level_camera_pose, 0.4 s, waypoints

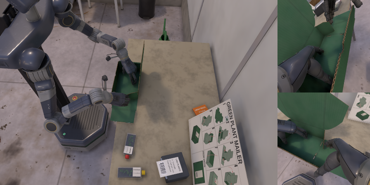R -111 1051 668, -13 85 51, 99 16 -2, 96, tips 15 -13 123, 21 106 124, 4 107 125, -13 107 122, -28 105 102. L -53 1104 856, 2 100 -3, -61 4 79, 96, tips 15 13 123, 23 -105 124, 7 -106 126, -10 -40 66, -21 -39 59. Base. Camera 1119, 1 83 55, 100 -1 0
R472763417487585551599516498096t500500500i500500500m500500500r500500500l500500500 L487776464502600497439504579096t500500500i500500500m500500500r500500500l500500500 B500500500

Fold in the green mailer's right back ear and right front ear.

R474766418506586550599500489092t500507502i500494502m500495500r500495500l501496502 L487779465499600499438500579096t499496501m497496501
